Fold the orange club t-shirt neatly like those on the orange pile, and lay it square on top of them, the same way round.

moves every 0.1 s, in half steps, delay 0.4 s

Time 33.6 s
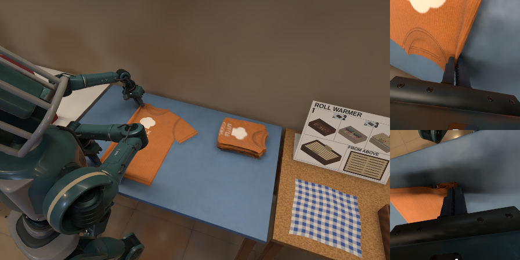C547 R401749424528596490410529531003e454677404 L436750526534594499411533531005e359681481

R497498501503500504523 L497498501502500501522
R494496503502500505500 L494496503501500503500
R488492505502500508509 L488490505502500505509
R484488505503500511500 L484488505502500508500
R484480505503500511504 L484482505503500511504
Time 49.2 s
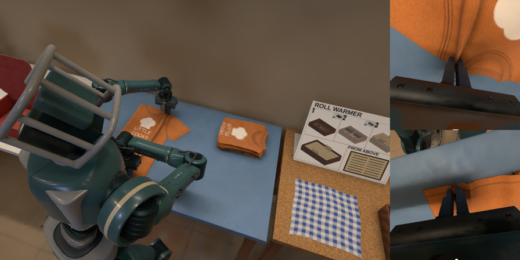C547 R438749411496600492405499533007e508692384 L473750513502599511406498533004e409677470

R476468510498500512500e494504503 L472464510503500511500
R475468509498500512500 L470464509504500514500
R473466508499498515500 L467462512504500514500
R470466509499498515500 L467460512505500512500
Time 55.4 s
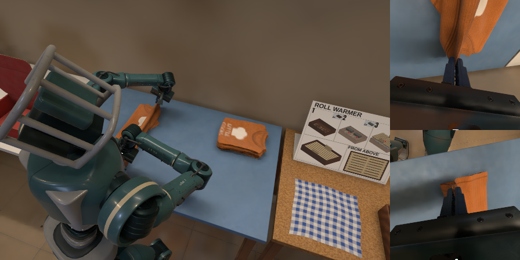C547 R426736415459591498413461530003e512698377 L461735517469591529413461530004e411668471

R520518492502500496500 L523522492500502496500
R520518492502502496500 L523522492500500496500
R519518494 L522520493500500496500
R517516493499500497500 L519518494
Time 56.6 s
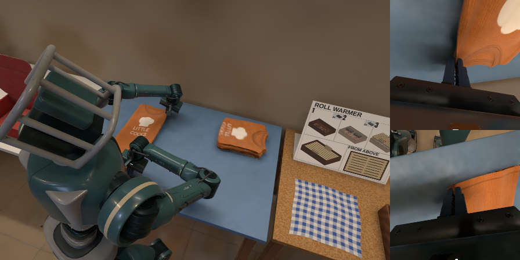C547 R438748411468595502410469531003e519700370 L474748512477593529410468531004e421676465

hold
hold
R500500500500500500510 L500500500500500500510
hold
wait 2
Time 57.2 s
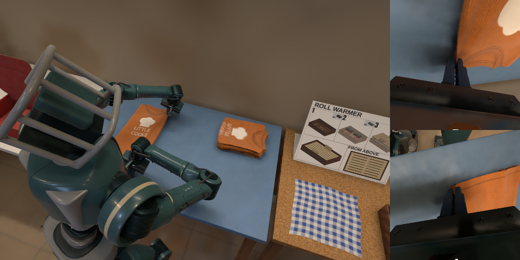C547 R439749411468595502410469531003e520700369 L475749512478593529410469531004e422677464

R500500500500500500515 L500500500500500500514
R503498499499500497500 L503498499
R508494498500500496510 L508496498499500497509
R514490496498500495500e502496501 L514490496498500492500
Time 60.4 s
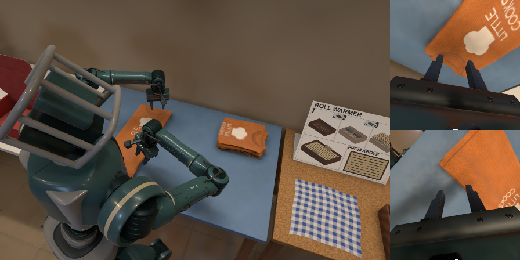C547 R453730421469595507441475576045e525692369 L459730500490598515403493478048e392667475

R514500550491534509500 L447502472498464499500
R511502551488532510500 L449504473500466500500
R507506551488532510500 L451506474503466499500
R505508555488532510500 L453510473503466499500
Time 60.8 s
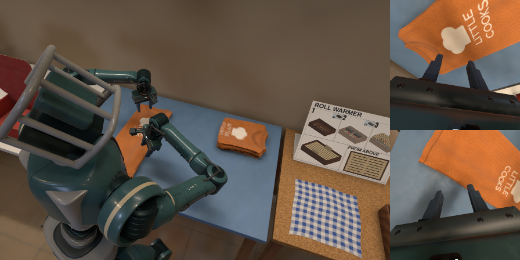C547 R456729432465593510464476590050e524692370 L444727494489599512412496453051e376667475

R503512554488530510500 L457514475503466499500
R501514553488530510500 L459516474502466501500
R499514549488530510500 L465516477502468501500
R497514544489528508500 L468516479502468501500
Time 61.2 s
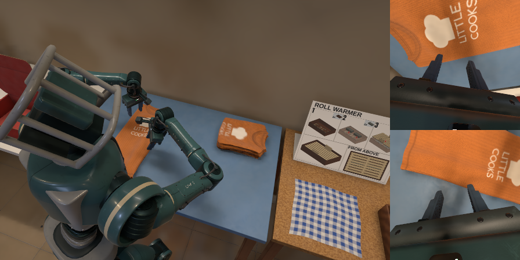C547 R459729442462592512488483598050e520692374 L433728489487599509427497432051e366667474

R496514537489528508500 L476516481503470499500
R495514531491526509500 L482516483503472499500
R494514524494518506500 L488518484500480500500
R492516519497510501500 L491520486500488500500
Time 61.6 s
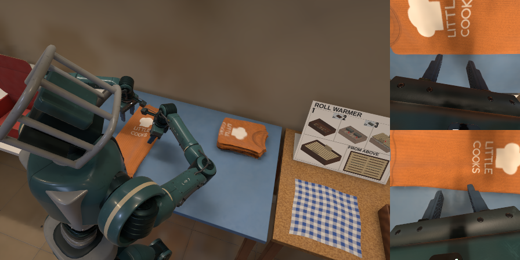C547 R459732453458590512511492599050e514692379 L424731483485599508446498416051e358668471

R492518514500506500500 L494520490
R493520512 L496522491500498500500
R494520511500502500500 L497522494e500502500
R493518510500502500500 L498522495500498500500e502500501
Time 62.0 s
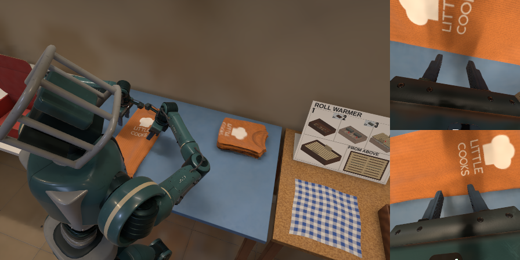C547 R458735460455588513528500596050e509693383 L420735479484598506463500407051e355669470

R494518508 L497520496
R493516505 L497518496500498500500
R495510502500502500500 L499512497
R497504501
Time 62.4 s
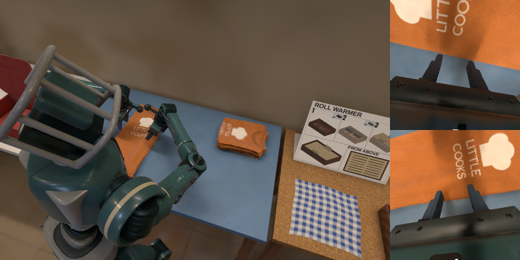C547 R456739463455588514531500595050e506694384 L419739477483598506466500406051e355670470

hold
hold
R499506502 L500508500
R499514502 L499516502
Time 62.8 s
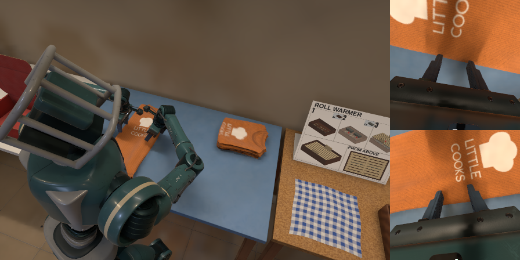C547 R455742464456588515532500595050e504695385 L418743477484598506467500405051e355671470

R498520504 L497522501
R498522504 L498522499
R498520504 L498522499
R499516502 L498518499
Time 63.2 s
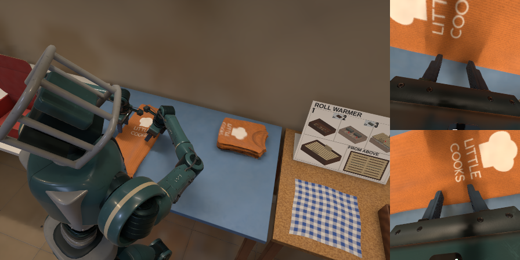C547 R455743464456588515533500595050e504695385 L419744477484598506467500405051e355671470

R499510502 L498510499
L500504500
hold
hold
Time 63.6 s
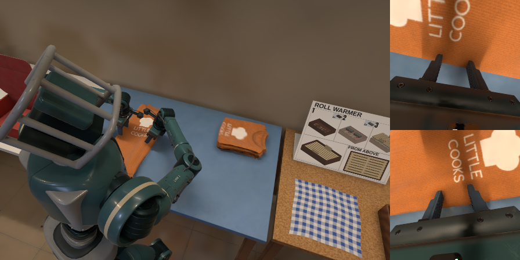C547 R455747465456588515533500595050e502696385 L418748477483598506467500406051e355672470

R500504500 L500506500
R500510500 L500512500
R500514500 L500514500
R500514500 L500514500
hold
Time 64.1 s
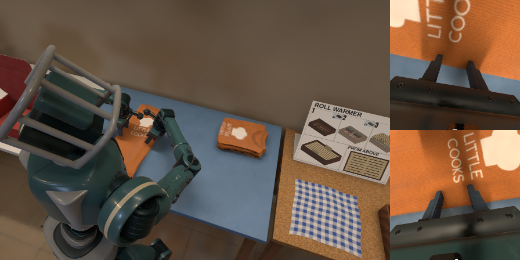C547 R455748465456588515533500595050e501697385 L418749476484598506467500405051e356673470

hold
hold
hold
R502506501500500500494 L500508500500500500494
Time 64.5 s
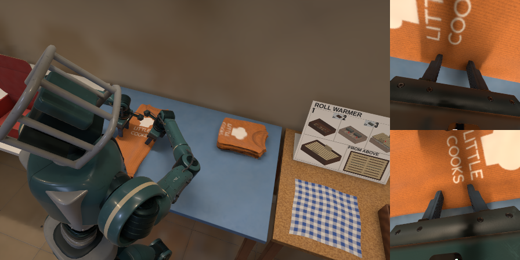C547 R454750465455588515533500595050e501698385 L418752477484598506467500405051e356674470

hold
hold
hold
R500504500498500499493 L499506502500500500493
hold
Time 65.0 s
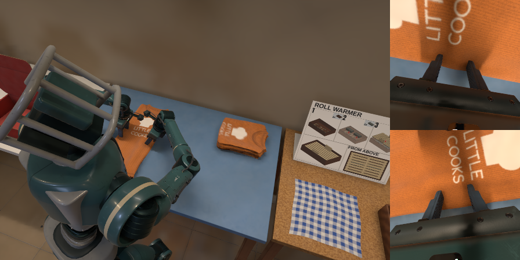C547 R454750465455588515532500595048e501698385 L418752476484598506467500406046e356674470

hold
R503504499500500500494 L498506499500500500494
hold
hold
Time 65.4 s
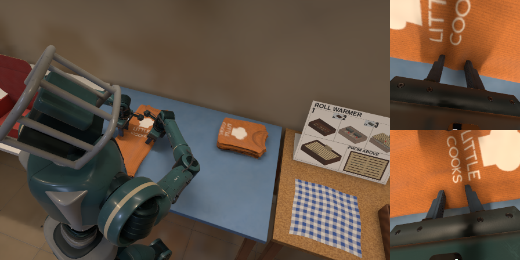C547 R454750465455588515532500595038e501698385 L418752476484598506467500406038e356674470

hold
R502506501498500499494 L497508501500500500493
hold
hold
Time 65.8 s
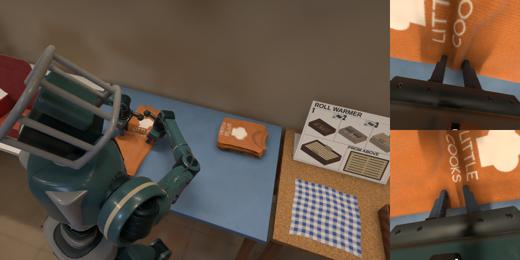C547 R454750465455588515532500595032e501698385 L418751476484599506467500405033e356674470

hold
R500504500500502500493 L500506500499500502494
hold
hold
hold
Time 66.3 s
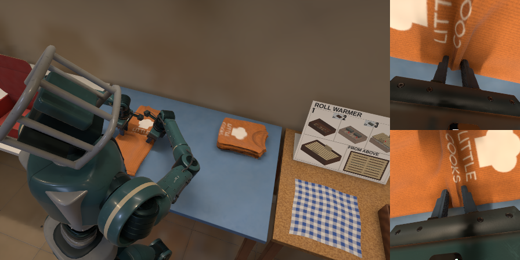C547 R455750465455588515532500595026e501697385 L418752477484599506467500406026e356674470

R502506501500500500494 L498508499500500500493
hold
hold
hold
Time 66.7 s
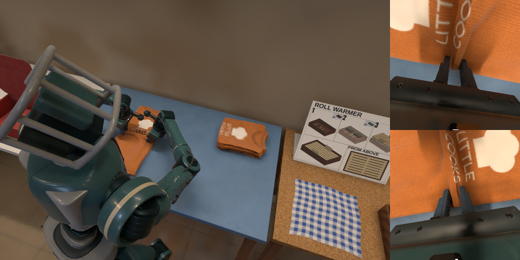C547 R454750465455588516533500594020e501698385 L418751477483598506467500405021e356674470

R501504498498500499493 L498506499500500500492
hold
hold
hold
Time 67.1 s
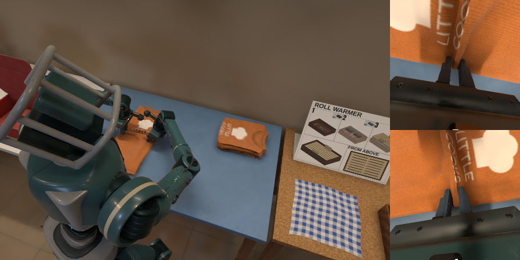C547 R454750465455588516533500595015e501698385 L418752477484598506467500405016e356674470

R502506501500500500495
R502506501500500500495
hold
hold
hold
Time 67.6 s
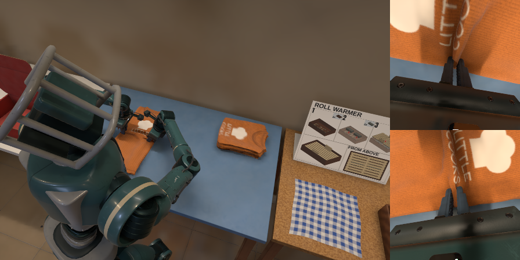C547 R454750465455588515533500595009e501698385 L418751477484599506467501405009e356674470

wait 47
R500500500 L497500501
R500492500 L497492501
R503486499 L498486499
R503480499e502498501 L500480500
R500478500 L500476500
R497476501 L500474500
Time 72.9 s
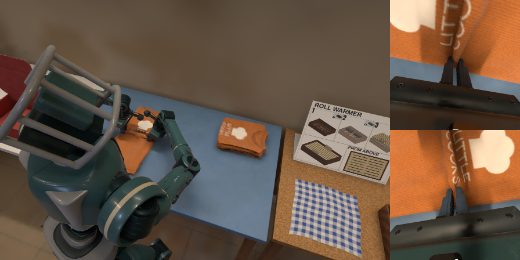C547 R454750465455588516532500595007e501698385 L418751477484599506467500405008e356674470

R500472500 L500472500
R501470498 L500470500
R500468500 L500470500
R500468500 L500468500
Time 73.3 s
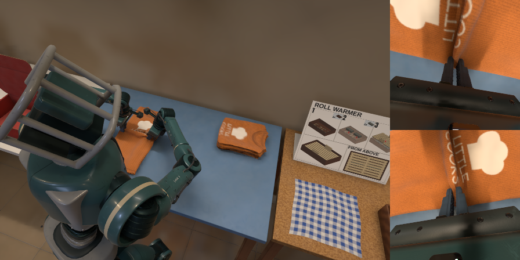C547 R455746465455588515532500595006e502697385 L418747476484598506467500405008e355672469

R502466501 L500466500
R502464501 L500464500499500502500
R500462500 L500464500
R501464498501500503500 L500462500
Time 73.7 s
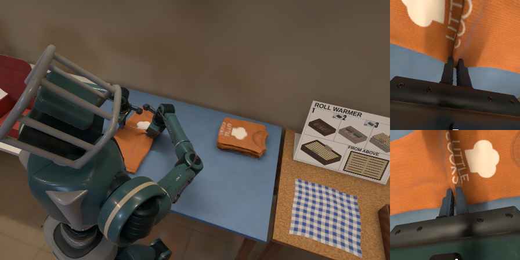C547 R454739465455588516533500595006e503695385 L418740476484599506467500405008e354670469

R500462500 L498460499
R500460500 L500460500
R500458500 L500460500
R500458500 L500460500
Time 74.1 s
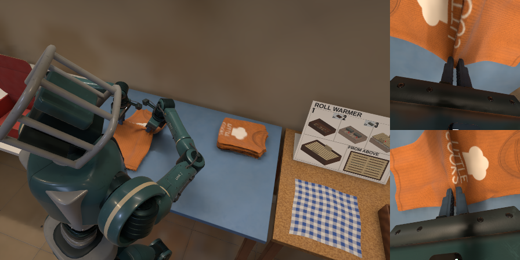C547 R455732465455588516533500595006e505691386 L418733477483598506467500405008e353668469

R500460500 L500458500e497482501
R500460500 L500458500
R500458500 L500458500
R501458498 L500458500501500503500
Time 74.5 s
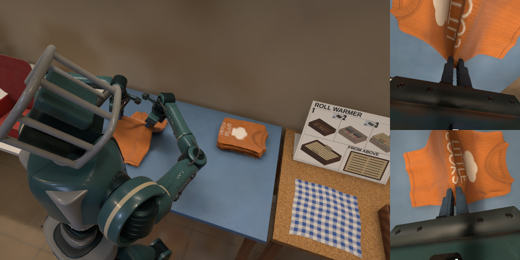C547 R455723465454587516533500595006e506688387 L418724476483598505467500405008e353666469

R501458498 L500458500
R503460499501500503500 L501460498
R502458501 L500460500
R502460501 L500460500
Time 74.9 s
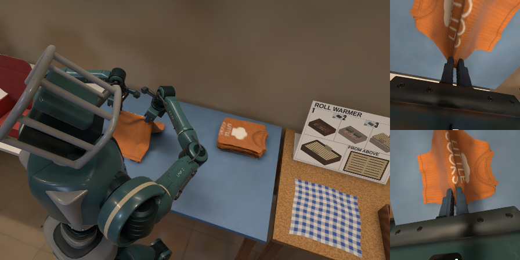C547 R455714465454587516533500595006e507684388 L418715477483598506467500405008e352663469

R500460500 L500460500
R501462498 L501462498501500503500
R502462501 L501464498
R502464501501500503500 L503464499
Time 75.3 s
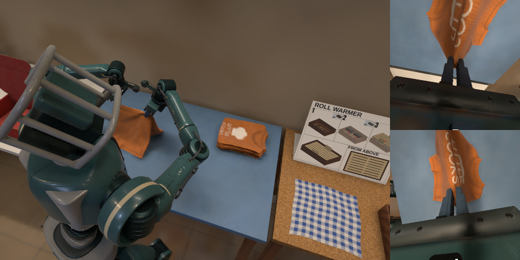C547 R455705465453587516533500595006e508679389 L418706476482598506467500405008e353661470

R503466499 L502464501e504476500
R503468499 L500466500e501470498
R503468499e495490504 L501468498e503472499
R500468500501500503500 L501470498e505474498
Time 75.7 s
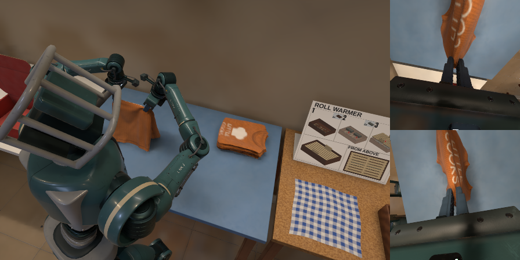C547 R455697465453587516533500595006e508675390 L419698476481598506467500405008e355659470

R500472500 L502472501e505476498
R501474498 L502474501501500503500e503480499
R501476498 L501478498e507482499
R503478499 L501478498e505482498
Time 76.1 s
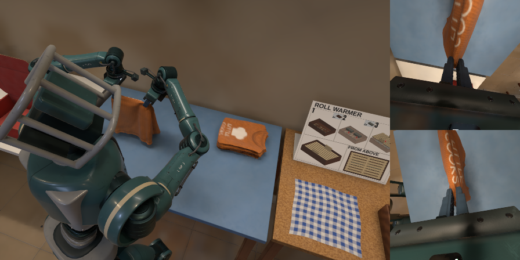C547 R456690465452586517532500595006e507672390 L419691476481598506467500405008e356654470

R502480501 L500480500e499484497
R502484501501500503500 L500484500e499486497
L500492500
hold
